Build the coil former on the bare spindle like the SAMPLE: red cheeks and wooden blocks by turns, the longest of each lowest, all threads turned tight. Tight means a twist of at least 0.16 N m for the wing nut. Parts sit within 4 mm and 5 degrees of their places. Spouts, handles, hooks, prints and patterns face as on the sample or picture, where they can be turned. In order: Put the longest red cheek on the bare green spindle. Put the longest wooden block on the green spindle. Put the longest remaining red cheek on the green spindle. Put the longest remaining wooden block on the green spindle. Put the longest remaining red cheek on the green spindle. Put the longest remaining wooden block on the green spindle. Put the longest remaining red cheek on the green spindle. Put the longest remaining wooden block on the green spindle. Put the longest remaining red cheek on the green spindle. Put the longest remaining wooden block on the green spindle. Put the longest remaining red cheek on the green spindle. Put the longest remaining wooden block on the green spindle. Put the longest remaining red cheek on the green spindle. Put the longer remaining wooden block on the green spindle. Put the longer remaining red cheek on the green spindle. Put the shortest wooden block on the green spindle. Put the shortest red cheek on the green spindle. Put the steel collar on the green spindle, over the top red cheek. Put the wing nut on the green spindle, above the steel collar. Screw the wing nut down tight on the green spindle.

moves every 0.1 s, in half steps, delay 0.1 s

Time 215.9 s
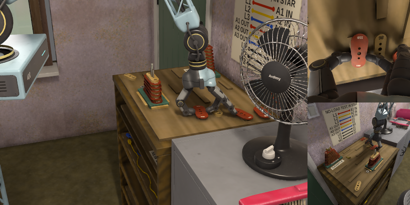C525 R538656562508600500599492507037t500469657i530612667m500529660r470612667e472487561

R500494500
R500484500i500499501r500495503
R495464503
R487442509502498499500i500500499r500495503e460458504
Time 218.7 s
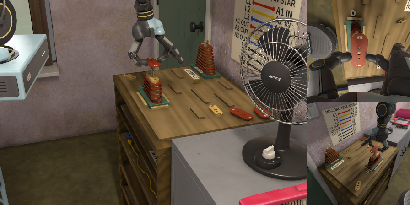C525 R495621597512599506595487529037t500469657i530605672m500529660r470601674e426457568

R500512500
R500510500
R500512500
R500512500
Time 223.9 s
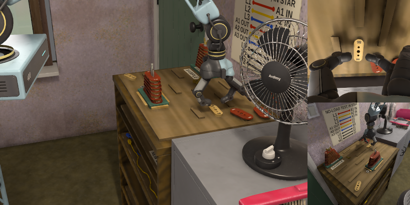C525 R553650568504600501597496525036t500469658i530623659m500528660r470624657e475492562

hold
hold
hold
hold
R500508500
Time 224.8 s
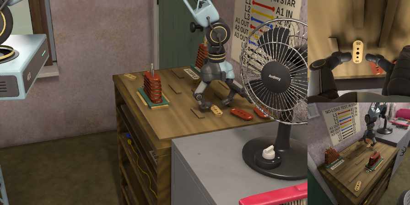C525 R552653568504600501597496525036t500469658i530623659m500528660r470624657e476493562

R500516498
hold
hold
Rt500502500i500502498m500498500
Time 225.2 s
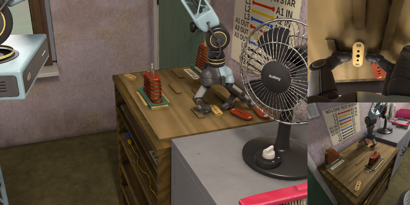C525 R552657568504600501597496525036t500469658i530623659m500528660r470624657e478496562

R500500500t500506500m500495500
Rt500509500m500492500
Rt500511500m500490500
Rt500500499i500502498m500498499r500499501
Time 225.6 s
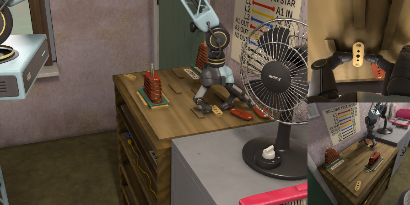C525 R552656568504600501597496525025t500475658i530622660m500523660r470624657e478496562

Rt500500498i500498501m500496497r500495505
Ri500495504r500493506
Rt500502499i500494505m500496499r500493506
Ri500496503r500492506
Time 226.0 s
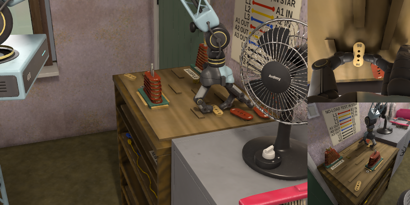C525 R552656568504600501597496525024t500475657i530615665m500522659r470619662e478496562

Rr500492506
Ri500498501m500496499r500492506
R500498500t500503499i500497502r500492505
R500490500i500496503
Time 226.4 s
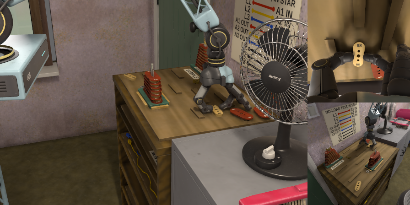C525 R552656568504600501597496525023t500475657i530612668m500522660r470611668e478496562

R498476500i500495503m500495498
R491454504i500498501r500496502
R479436509i500501499r500495503e462450505
R460422521i500498501e446438509
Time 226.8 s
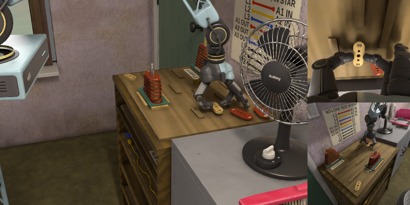C525 R552652568504600501597495525023t500475657i530607671m500522660r470605671e476492561

R445420530500498500500e435432513
R435422535e431432514
R431426536500498502500i500497501r500499500e427434513
R426428539500498502500e425438510
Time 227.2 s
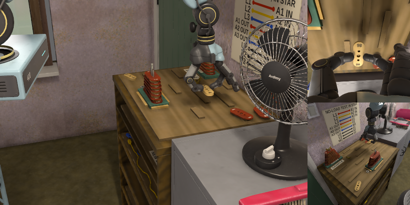C525 R542636574505600502597495526023t500475657i530605671m500522660r470601674e463478563

R426432539i500497501r500499500e424442508
R424434541500498502500i500497502e422446507
R421440542
R419446544500496502500
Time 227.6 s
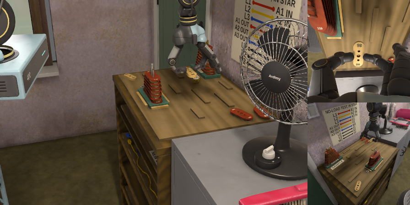C525 R525620583505600502596495527023t500475657i530602673m500522660r470600674e443463565

R414456547
R412472546
R412490548498498501500
R421510542
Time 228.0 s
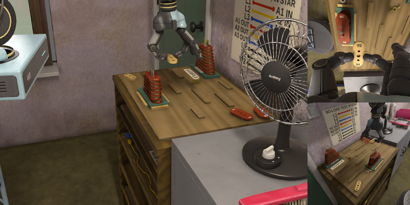C525 R510612591505600502596495528023t500475657i530600674m500522660r470600674e432457565

R434524535500498500500
R457528524
R474524512
R490512506
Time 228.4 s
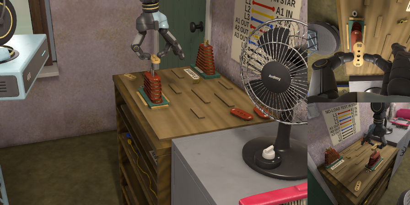C525 R496616598505600501595495530023t500475657i530600674m500522660r470600674e425456568

hold
hold
R500500498
hold
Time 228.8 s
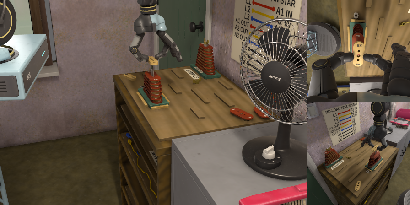C525 R495618599505600501595495530023t500475657i530600674m500522660r470600674e426457569

R500504498
R500506500
R500508500
R500510500
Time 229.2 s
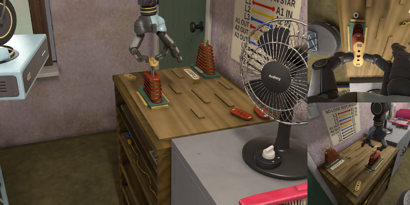C525 R495618599505600501595495530023t500475657i530600674m500522660r470600674e426457569

R500512498
R500512498
R500512500
R498512500e500506510
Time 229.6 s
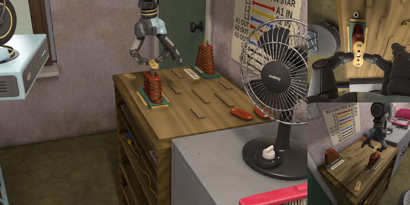C525 R495621599505600501595495530023t500475657i530600674m500522660r470600674e428459570

R498512500
R500510500
R500510500500500498500
R500512498
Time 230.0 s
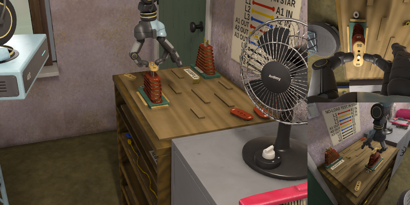C525 R495624599505600501595495530023t500475657i530600674m500522660r470600674e428460572

R498510500
R500506500
hold
hold
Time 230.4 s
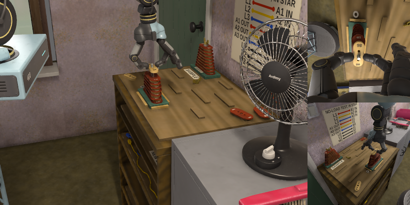C525 R495625599506600502595494530023t500475657i530600674m500522660r470600674e429461572

R500506500
R500514500
R500524500
R500528500
R500524498
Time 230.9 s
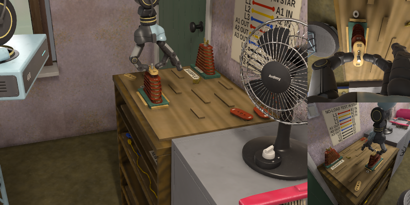C525 R495628599505600501595494530023t500475657i530600674m500522660r470600674e430462573

R500514498t500502500m500496498
R500506500t500501500m500498499
Rt500499500m500501500
hold
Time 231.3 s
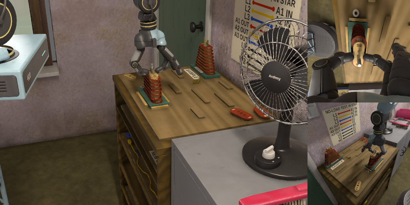C525 R495631599506600502595494530023t500475658i530600674m500522660r470600674e432464575

Rt500498500m500502500
Rt500498500
Rt500496500i500503498m500504500r500503498
Rt500496500i500513492m500505500r500514492
Ri500516490r500519488
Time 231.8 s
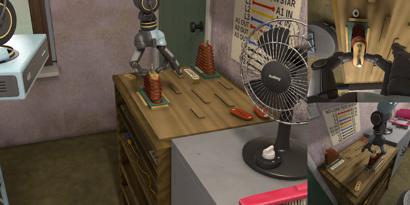C525 R495631599506600502595494530029t500472658i530602673m500525660r470601673e433464575

Ri500516489r500518488
Ri500512490r500512491
Ri500508493
Ri500506495r500503497
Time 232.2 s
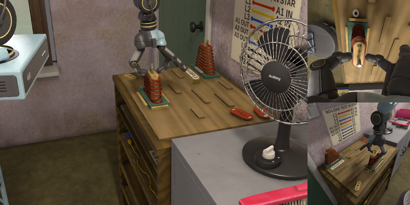C525 R495631599506600502595494530035t500470657i530619662m500528660r470621660e433464575

hold
Rr500501499
hold
Rr500501499
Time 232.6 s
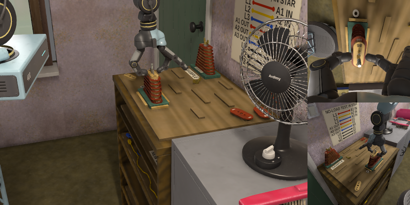C525 R495631599506600502595494530035t500470658i530625657m500528660r470624657e432464575

R500498498t500498500m500502500
R501488496t500495500m500505500
R504476491500498500500m500505500
R517462475m500504500
R532456454500496500500
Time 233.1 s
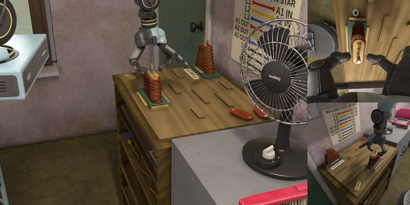C525 R496627597506600502595494531044t500466657i530625657m500533660r470624657e431462572

R551460435500492500500
R567476424500490502500
R575498422500490502500
R581516425500492502500
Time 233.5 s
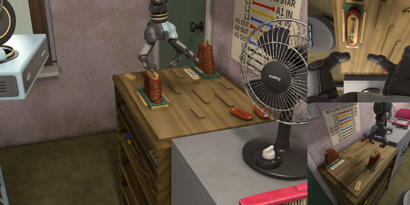C525 R508622583505600502593495536046t500465658i530625657m500534660r470625657e439459562

R581530432500492500500e572530475
R586536437500490500500
R586540443500490500500
R591542449500490500500
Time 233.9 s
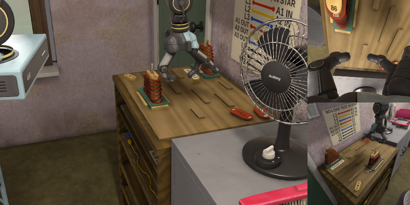C525 R523628571504600502591496542046t500465658i530625657m500534660r470625657e451464558

R594542455500490498500
R596542464500490498500
R598542471500490498500
R599542475500492500500e565566487
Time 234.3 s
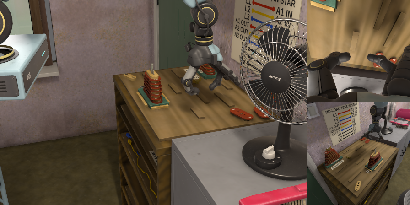C525 R542637563503600503587496548046t500465658i530625657m500534660r470625657e467474552

R601540482500492498500e562572491
R600540488500492498500e559572488
R592538494500492498500e555572487
R579534497500492498500e546566491
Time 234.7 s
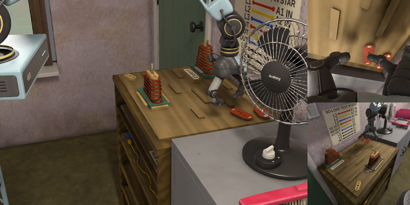C525 R565646559502600503584496554046t500465658i530625657m500534660r470625657e483493549

R558524500e531548493
R535514501e520530495
R516506500e509512498
Re502502499
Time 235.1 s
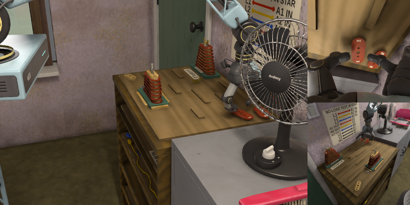C525 R574650559503600503583496556046t500465658i530625657m500534660r470625657e488500548

hold
R498500500500498500500
hold
hold
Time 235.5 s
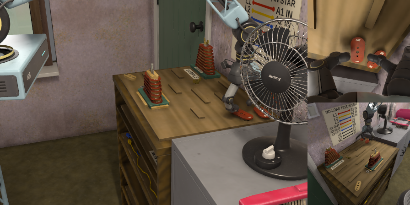C525 R574650559503600503582496557046t500465658i530625657m500534660r470625657e488501548

R500508500
R500516500
R500524498
R500526500
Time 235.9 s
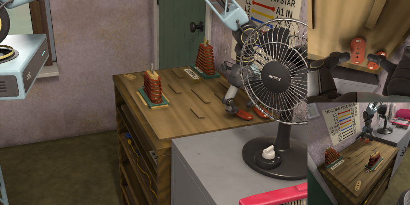C525 R574653559503600503582496557046t500465658i530625657m500534660r470625657e489503548

R500522500
R500514500
R500506500
hold
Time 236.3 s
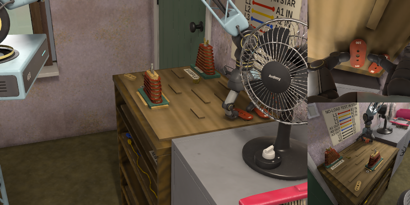C525 R574656559503600503582496557046t500465658i530625657m500534660r470625657e490505548

Rm500498500
Rt500503500m500495500
Rt500506500m500491500
Rt500507500m500495500
Rt500502501m500499500
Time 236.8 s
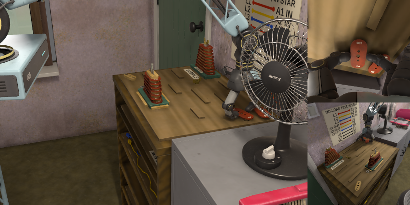C525 R574656559503600503582496557038t500468658i530625657m500529661r470625657e490505548

Rt500501499i500498501m500497498r500499501
Rt500502498i500493506m500494497r500493506
Ri500493506
Rt500503499i500492506r500492506
Ri500492506m500495499r500492506
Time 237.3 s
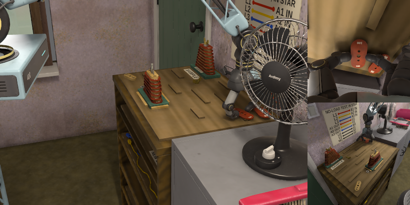C525 R574656559503600503582496557037t500468657i530619662m500528659r470619662e490505548

Ri500492506r500492506
R498500500i500492505r500492505
R498490500i500492505r500492505
R498474501i500493504r500492505
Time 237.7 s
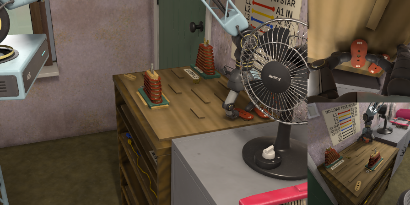C525 R574656559503600503582496557037t500468657i530610668m500528660r470611668e490505548

R488450505500502500500t500503499i500493504r500492504
R474430514500504500500e462440511
R451420525500506498500e448426520
R432422532500508500500e436420525
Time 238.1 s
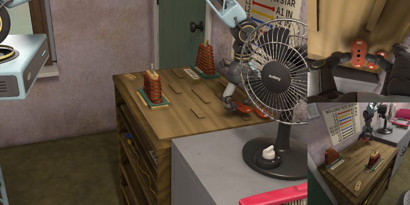C525 R571647560503600503583496556036t500469658i530602673m500528660r470601673e486497549

R418430539500508500500e429422528
R413436542500508500500
R410442546500510502500
R410446546500510502500
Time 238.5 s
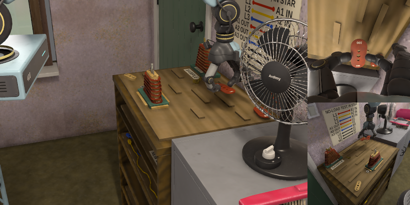C525 R556633568505600503586494551036t500469658i530601674m500528660r470600673e472481554

R408452547500510502500
R405454548498510500500
R403456548498510500500
R403460550500510502500e417454527
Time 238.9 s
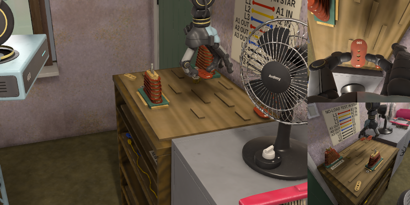C525 R537622577506600503589494544036t500469658i530601674m500528660r470600673e456468558

R402466547500510502500
R401472549500510502500
R399482551498510500500
R401492551500510500500
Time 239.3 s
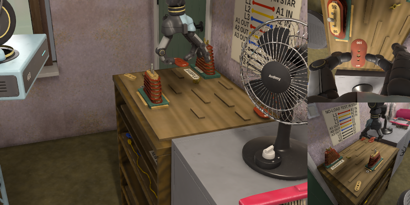C525 R514614589506600502593494537036t500469658i530601674m500528660r470600673e435458564

R410510546500508500500
R425524537500508502500
R448530526
R469524517500502500500
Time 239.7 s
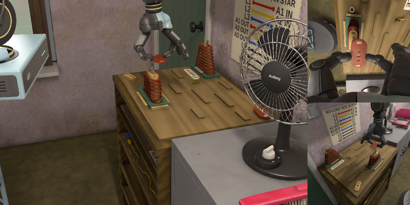C525 R499616597507600501595493531036t500469658i530601674m500528660r470600673e427456567

hold
R496504499
hold
hold
